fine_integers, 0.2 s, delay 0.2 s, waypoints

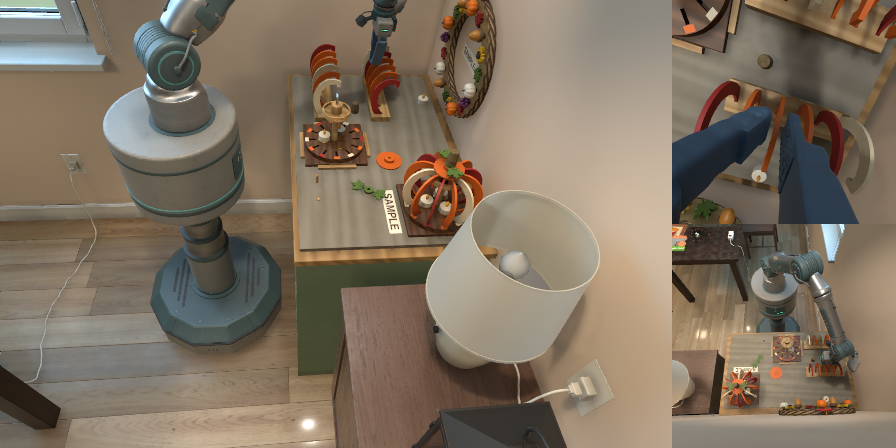R 599 307 1003, -5 -1 -100, -2 100 -1, 14. Base. Camera 321 -988 1755, 10 63 -77, 99 -8 6
59887,30731,100290,310,-30940,175,1436,0,0,0

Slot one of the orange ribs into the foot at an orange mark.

60172,31010,100076,266,-30985,40,1437,9,-2,0
